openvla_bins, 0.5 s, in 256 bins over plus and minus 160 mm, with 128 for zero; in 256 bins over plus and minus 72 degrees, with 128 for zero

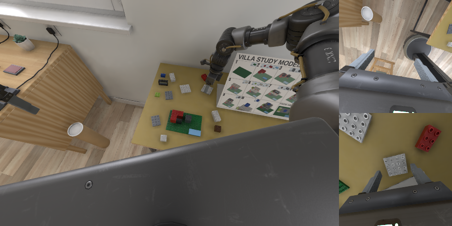R 250 -173 748, 0 46 89, 51 -76 40, 80. L -466 -16 352, 0 46 89, 99 11 -6, 110. Camera 626, 0 -46 -89

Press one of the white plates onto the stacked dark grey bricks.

129 136 144 128 128 128 185 128 128 128 128 128 128 255
